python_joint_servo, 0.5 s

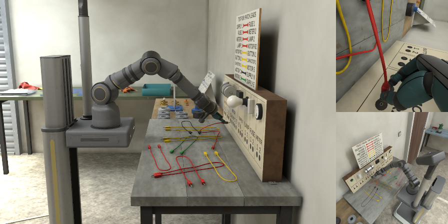R joints 17 52 29 89 -97 -23 -11, 644 150 86, 77 4 -64, -6 100 0, 0, tips 12 31 104, 14 48 105, 5 34 54. Torso joints 562. Base. Camera 356 -1560 499, 0 98 -21, 100 0 0
arm.servo_j([0.290, 0.901, 0.498, 1.545, -1.699, -0.393, -0.193])
arm.gripper.move(0.000)
arm.move_thumb(0.012, 0.031, 0.104)
arm.move_index(0.014, 0.048, 0.105)
arm.move_middle(0.005, 0.034, 0.054)
torso.move(0.562)
base.move(0.000, 0.000, 0.000)

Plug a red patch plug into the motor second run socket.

arm.servo_j([0.279, 0.935, 0.497, 1.508, -1.695, -0.385, -0.206])
arm.move_thumb(0.017, 0.060, 0.088)
arm.move_index(0.019, 0.020, 0.088)
arm.move_middle(0.004, 0.034, 0.054)
